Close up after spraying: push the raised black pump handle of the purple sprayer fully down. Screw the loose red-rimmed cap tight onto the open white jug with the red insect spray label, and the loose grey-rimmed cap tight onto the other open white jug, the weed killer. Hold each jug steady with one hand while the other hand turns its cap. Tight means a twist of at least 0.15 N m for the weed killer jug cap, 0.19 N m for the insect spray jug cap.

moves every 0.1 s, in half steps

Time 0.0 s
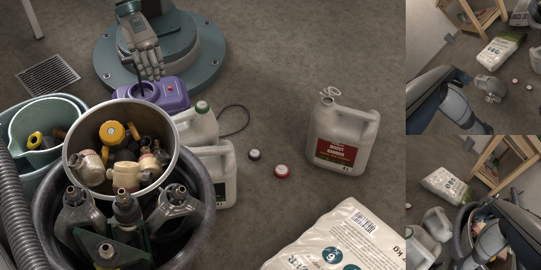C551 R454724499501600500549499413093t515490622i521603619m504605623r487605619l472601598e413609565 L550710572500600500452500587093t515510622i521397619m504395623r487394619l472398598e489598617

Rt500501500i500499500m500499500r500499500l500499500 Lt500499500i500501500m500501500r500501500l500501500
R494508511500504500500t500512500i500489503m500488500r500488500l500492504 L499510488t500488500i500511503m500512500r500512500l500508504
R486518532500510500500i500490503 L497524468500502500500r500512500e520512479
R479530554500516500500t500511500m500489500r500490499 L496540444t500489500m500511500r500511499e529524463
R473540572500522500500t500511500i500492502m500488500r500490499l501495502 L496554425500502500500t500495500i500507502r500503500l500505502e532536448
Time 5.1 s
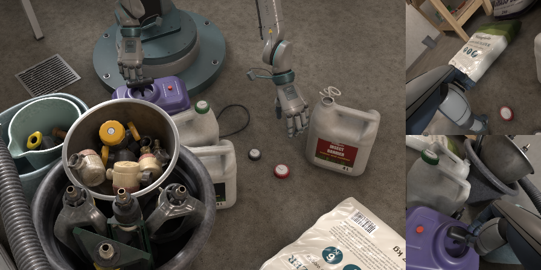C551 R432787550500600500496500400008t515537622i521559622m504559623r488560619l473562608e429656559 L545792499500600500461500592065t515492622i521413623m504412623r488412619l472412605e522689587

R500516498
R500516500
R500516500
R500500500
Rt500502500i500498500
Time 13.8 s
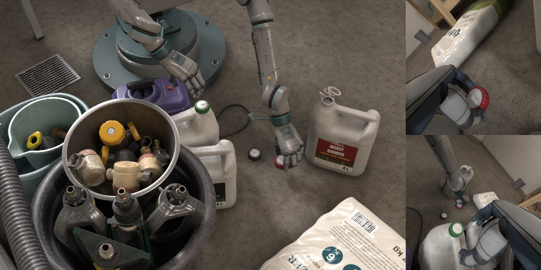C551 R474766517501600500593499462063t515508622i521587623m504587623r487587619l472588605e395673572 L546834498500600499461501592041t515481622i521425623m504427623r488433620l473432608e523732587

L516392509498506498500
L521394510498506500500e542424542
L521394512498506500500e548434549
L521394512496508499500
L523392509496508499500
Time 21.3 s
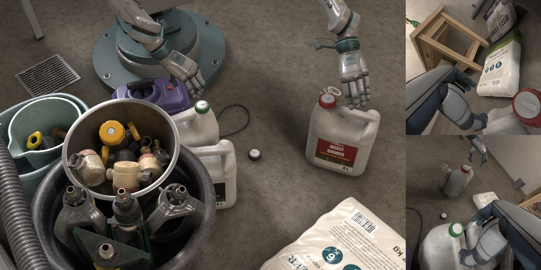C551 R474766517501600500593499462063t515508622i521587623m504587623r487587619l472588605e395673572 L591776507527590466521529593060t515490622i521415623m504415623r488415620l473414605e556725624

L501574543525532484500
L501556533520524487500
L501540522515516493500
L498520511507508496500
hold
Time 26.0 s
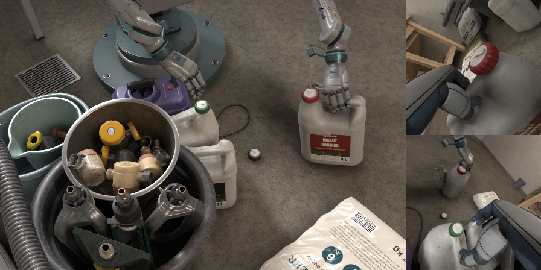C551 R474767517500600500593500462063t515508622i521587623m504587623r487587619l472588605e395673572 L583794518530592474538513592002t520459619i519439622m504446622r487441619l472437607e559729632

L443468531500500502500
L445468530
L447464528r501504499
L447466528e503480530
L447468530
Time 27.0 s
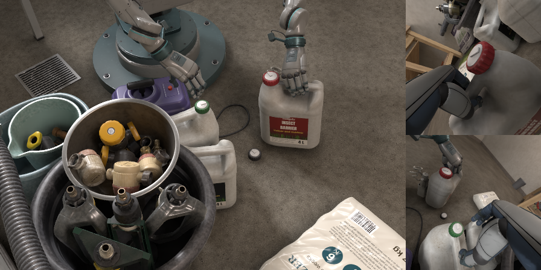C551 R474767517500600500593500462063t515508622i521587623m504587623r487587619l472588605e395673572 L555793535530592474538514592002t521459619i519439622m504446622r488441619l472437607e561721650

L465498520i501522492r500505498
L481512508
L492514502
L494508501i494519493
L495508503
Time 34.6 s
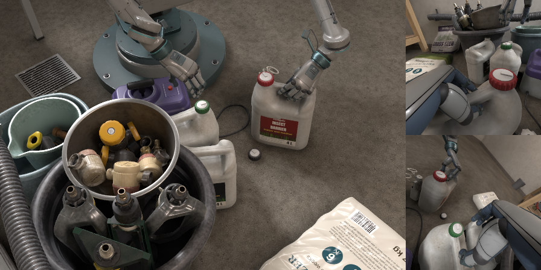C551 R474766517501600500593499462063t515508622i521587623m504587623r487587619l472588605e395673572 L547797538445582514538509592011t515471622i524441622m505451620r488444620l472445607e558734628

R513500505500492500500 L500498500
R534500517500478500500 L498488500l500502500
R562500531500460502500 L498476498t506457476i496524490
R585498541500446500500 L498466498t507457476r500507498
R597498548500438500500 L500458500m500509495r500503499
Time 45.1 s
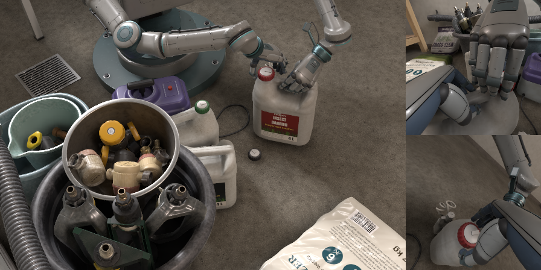C551 R533781545500600501585500553063t515508622i521587623m504587623r487587620l473588605e431748551 L547791539444582516538508592012t510470621i518439622m502449622r488451619l472448606e559731631

R500494500500430498500
R500494498498440498500
R498496502498462500500
R498496500500486500500
hold
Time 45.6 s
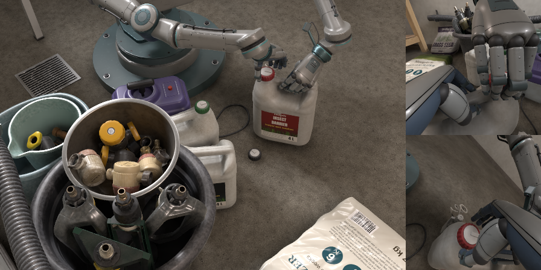C551 R533781545500600501560499580063t515508622i521587623m504587623r487587620l473588605e445741560 L547791539444582516538508592012t510470621i518439622m502449622r488451619l472448606e559731631

hold
R498500500496500501500t500504500i500496500m500495500r500496500
R496504501t500512500i500488500m500488500r500489500l500493502
R496504501m500488500r500489500
Rt500508500i500490500m500489500r500488500l500492502
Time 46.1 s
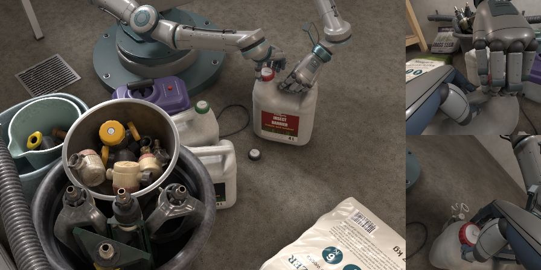C551 R532782545499600500560501580045t515517622i522578623m504576623r487577620l472581606e444742560 L547791539444582516538508592012t510470621i518439622m502449622r488451619l472448606e559731631

Rt500495500i499500500m500501500r500495500l500492501
R500494500498504498500t501506498i499496499m500499499l500494501
R500496500498526500500t502520495i499490498m500496498
R498496500500550500500t502526493i499484498m501491498
R498498502500572500500t502523494e423532449
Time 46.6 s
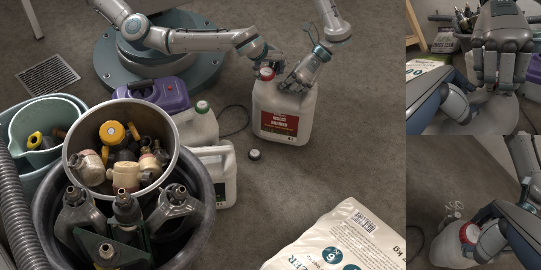C551 R532782545499600499579501562042t515520621i521577623m504576623r487573620l472575608e437745554 L547791539444581516538508592012t510470621i518439622m502449622r488451619l472448606e559731631

R499498504500586498500t502525493i499479497m501486498r500495500l500495500
R498498502498592498500m500486497e435506463
R498498500498592500500t503526492m500487497
R500500500500592500500e478476484
R500498500498594500500
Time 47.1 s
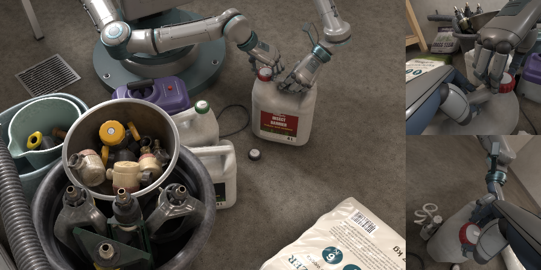C551 R533782545499600501598501482041t515519622i521576623m503575623r487568620l472570608e423745546 L547791540444581516538508592012t510471621i518439622m502449622r488451619l472448606e559731631

R500498500498596500500e515464503
R500496498498594500500
R500498498498594500500e546468523
R500498498498594502500 Le500498502
R500496498498594502500
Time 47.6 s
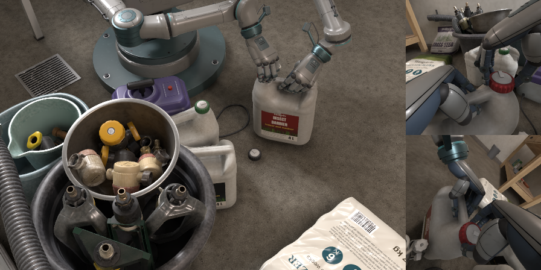C551 R533782545500600502550501413041t516519622i521576623m503575623r487568620l472570608e432736550 L547791539444581516538508592012t511470621i518439622m502449622r488451619l472448606e559731631

R500496498497586503500t500526492
R500492500496554501500
R498494500498520500500
hold
Rt500523494i499482497m501489497
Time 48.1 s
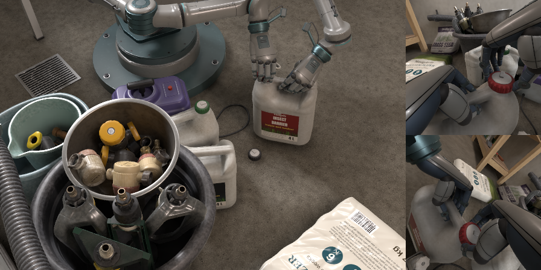C551 R533782545499600501518501402041t516519621i521576623m503575623r487568620l472570608e441732557 L547791539444581516538508592012t511470621i518439622m502449622r488451619l472448606e559731631

Rt500518495i500486498m501491498
Rt500506499i500495500m500497500
Rt500499500i500501500m500501500r500501500l500501500
Rt500497500i499503500m500503500r500504500l500504500
Rt500496500i499505500m500505500r500506500
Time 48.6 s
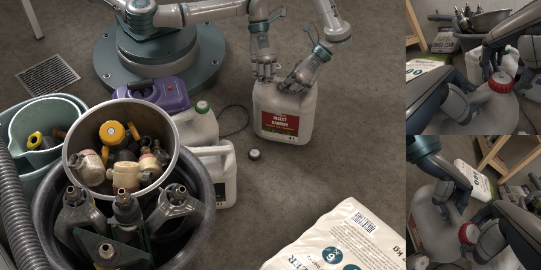C551 R533782545499600501519501402047t516516622i521579623m503578624r487571620l472572608e441732557 L547791539444582516538508592012t511471621i518439622m502449622r488451619l472448606e559731631

Rt499489500i499511499m500511499r500514500l500515497
Rt499491500i500509499m500509499r500514500l500513498
Rt499495500i500504500r500512499l500512497
R500496500500494498500m501501500l500505499
R498496500500458498500t500501500r500502500e463516469
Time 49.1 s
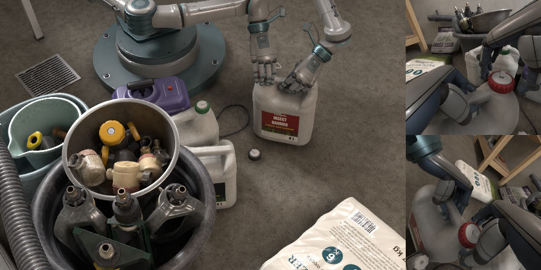C551 R533782545499600501524501403065t515508622i521587623m504587623r487587619l472588605e441732556 L547791539444581516538508592012t510471621i518439622m502449622r488451619l472448606e559731631

R495496503500418500500i500499500
R495496503502400500500e423534449 Le500494500
R497496503502398498500
R496496501502398498500e445540473
R498494500500398498500
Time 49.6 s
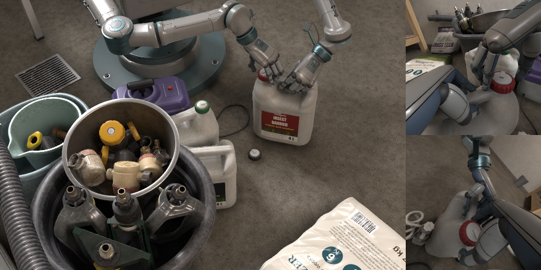C551 R532782545499600500591501460063t515509622i521587623m504587623r487587620l472588605e424740546 L547791539444581516538508592012t510471621i518439622m502449622r488451619l472448606e559731631

R498494500502400498500e485538497
R498494500502402498500
R498494500502400498500e531530520
R498492500500398498500
R498496500500410498500
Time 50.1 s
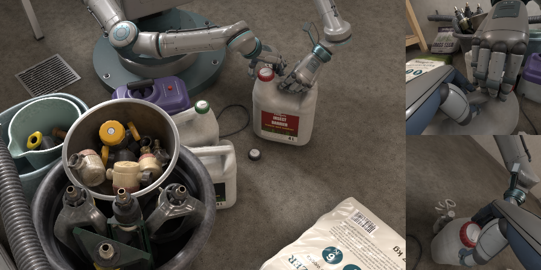C551 R532782545500600500587500549063t515509622i521587623m504587623r487587620l472588605e428747549 L547791539444581516538508592012t510471621i518439622m502449622r488451619l472448606e559731631

R500494500500426498500e571484542
R502492500500434500500
R500494500498452500500
R498496500498480500500
hold
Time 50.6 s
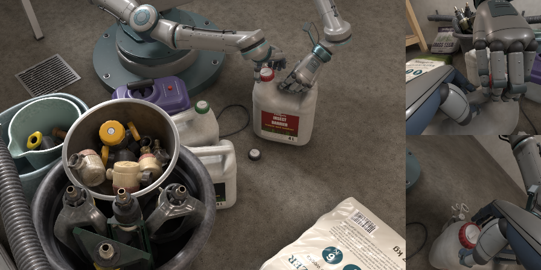C551 R532782545500600500560500580063t515509622i521587623m504587623r487587620l472588605e444741559 L547791539444581516538508592012t510471621i518439622m502449622r488451619l472448606e559731631

hold
Ri500499500m500499500l500499500
Rt500511500i500488500m500488500r500489500l500489503
Rl500491502
R498496500500500498500t500509500i500490500m500488500r500489500l500492502
Rt500500501i500503500m500495500l500496501
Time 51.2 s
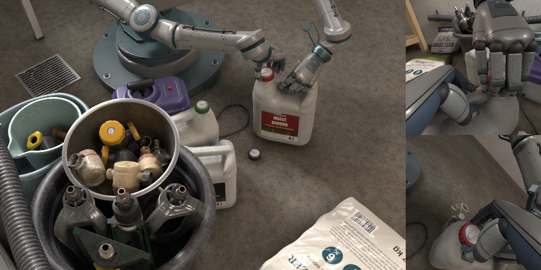C551 R532782545500600500560500580045t515516622i521577623m504576623r487576620l472578607e444741559 L547791539444581516538508592012t510470621i518439622m502449622r488451619l472448606e559731631

Rt500500499i500497500m500499500r500496500l500495501
Rt501513497i500490499m500497499
Rt502525493i500483498m500493498
Rt502525493m500492497
Rt503528492i499479497m500486497r500495500l500495500
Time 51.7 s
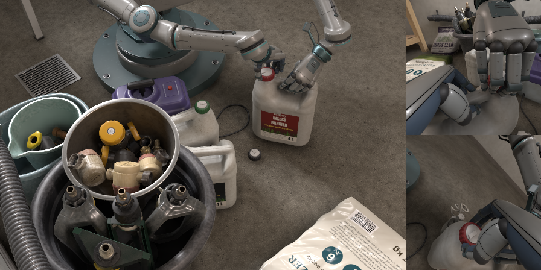C551 R532782545500600500560500580042t515520621i522576623m504576623r487572620l472573608e444741559 L547791539444581516538508592012t510471621i518439622m502449622r488451619l472448606e559731631

Ri498479496m500485497r500494500
hold
Ri499480496
hold
hold
hold
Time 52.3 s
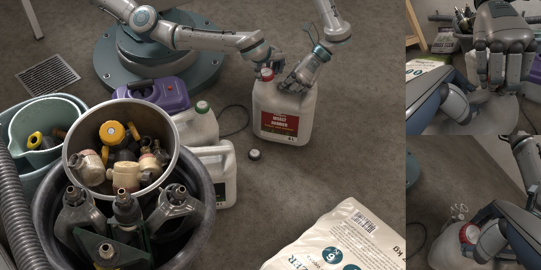C551 R532782545500600501560499580041t516519622i522574623m503574623r487567620l472568608e443741559 L547791539444581516538508592012t510470621i518439622m502449622r488451619l472448606e559731631

hold
R500494500498518500500t502529491
R500496500498544500500
R498498500498570500500e423536447
R498500502498590500500
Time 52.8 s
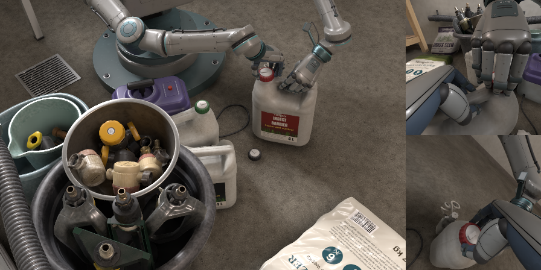C551 R532782545499600500586500552041t516519622i522574623m503575623r487567620l472568608e434746552 L547791539444581516538508592012t511470621i518439622m502449622r488451619l472448606e559731631

R500498502498598498500e427502459
R500498502498600498500e448484470
R500498502498600500500t501528491i498481496
R500500500500600500500e496458493
R500498500498592498500e513466503
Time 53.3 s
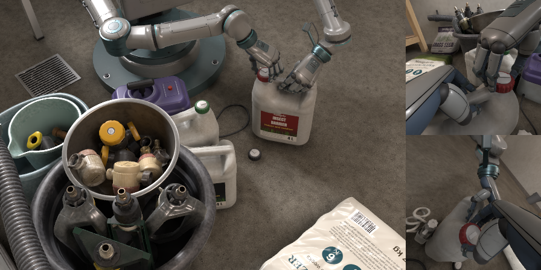C551 R533782545500600500593500464041t515518622i521574623m503575623r487567620l472568608e423741545 L546791539444581516538508592012t511470621i518439622m502449622r488451619l472448606e559731631

R498498500498578500500m501487496r500497499
R498498498498568500500
R499498496498564502500e539476520
R499496496498556502500t506529491i499482497r501495499
R498496502500476498500 L504480499500500498500
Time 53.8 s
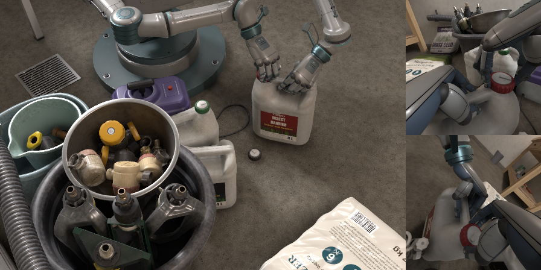C551 R534782545500600500564500423041t510518621i522573623m505575623r487567620l472568608e431734549 L546791539444581517539508592012t510470621i518439622m502448622r488451619l472447607e559731631

Rt510530491i498483497
R496496499r500499499
Rr500501500
hold
Rt501515497i499491499m500494499r500499500
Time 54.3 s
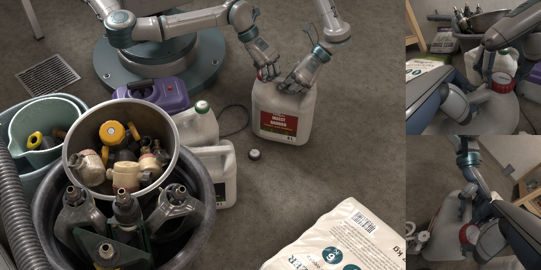C551 R533782545501600500576499436041t516518622i522574623m504574623r487566620l472568608e427735547 L546791539444581517539508592012t511470621i518439622m502448622r488451619l472448606e559732631

Rt500499500i501500500m500499500
Rt500498500i500502500m500502500r500501500l500502500
Rt500496500i500504500m500504500r500504500l500505500
Rt500492499i499511499m500510499r500512500l500515498
Rt499490500i499513499m500511499r501519500l501513498
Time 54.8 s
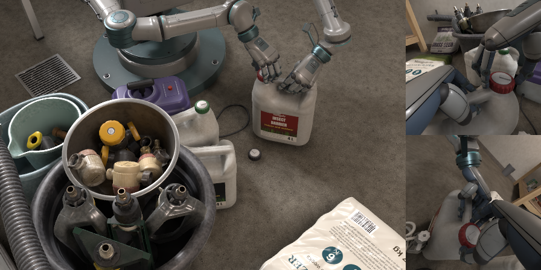C551 R533782545501600500576499435057t516511622i522583623m504582623r487574620l472579607e427735547 L546791539444581516539508592012t510470621i518439622m502448622r488451619l472448606e559732631

Rt499495500i499508499m500507499r501516500l501512497
Ri499502500l500507498
R498496502500480500500e491514496
R497496503500446502500t500501500i500499500
R494498501500422502500i500499500e471530488
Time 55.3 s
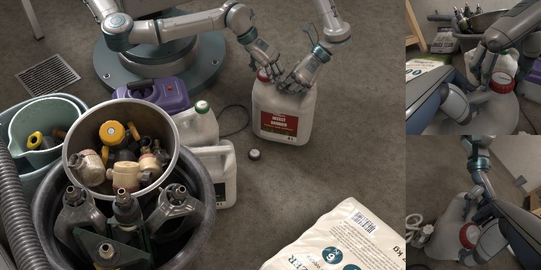C551 R533782545500600500590500457064t515508622i521587623m504587622r488587620l472588605e424737546 L546791539444581516539508592012t510470621i518439622m502448622r488451619l472448606e559731631

R494496499500412500500
R496494499500410500500e497538503
R498492500500412498500
R498496500500430498500
R498496500500466498500
